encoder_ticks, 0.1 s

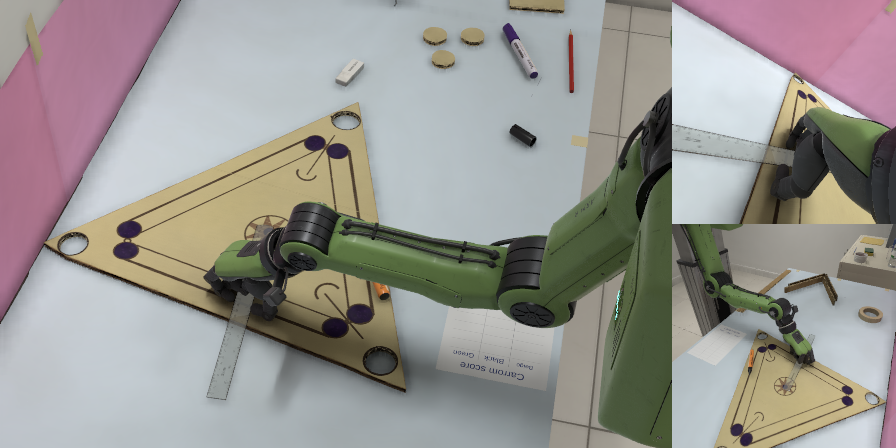R joints 16 11 76 -58 18, 578 -271 3, -1 0 -100, 95 -31 -1, 16, tips 16 26 105, 17 69 106, 6 44 70, -10 40 62. Torso joints 734. Camera 238 646 1235, 15 -66 -74, -97 -23 1
2232,2175,2916,1393,2257,16,16,26,105,17,69,106,6,44,70,-10,40,62,734

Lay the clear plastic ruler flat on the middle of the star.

2232,2175,2913,1395,2257,11,17,30,105,18,66,105,6,44,67,-10,40,59,734
